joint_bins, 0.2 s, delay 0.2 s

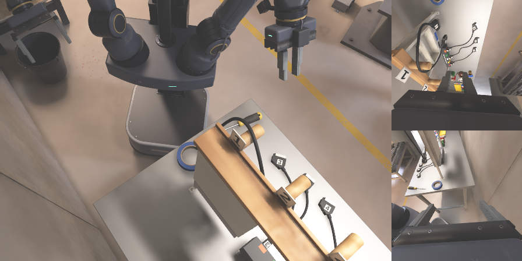R joints 14 -26 -12 108 27 75 106, 321 -286 1176, 55 56 -62, 67 -74 -7, 110. L joints -61 -1 -49 55 -38 95 27, 417 390 1340, 50 24 -83, -55 83 -9, 28. Torso joints 471. Base. Camera 893 185 1989, -41 0 -91, -12 99 5

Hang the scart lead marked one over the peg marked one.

done
